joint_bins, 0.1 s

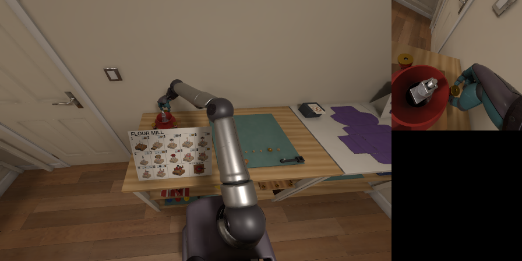R joints -5 65 36 43 -8 48 -43, 722 304 160, 0 -1 -100, 49 87 0, 17, tips 16 24 125, 15 68 126, 7 45 70, -10 42 62, -21 41 56. Torso joints 727. Base. Camera 21 149 759, 65 -5 -76, -8 -100 0

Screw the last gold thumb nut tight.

128 128 128 128 128 128 128 42 123 130 128 132 126 128 128 128 128 128 128 128 128 128 128 128 128 128 128
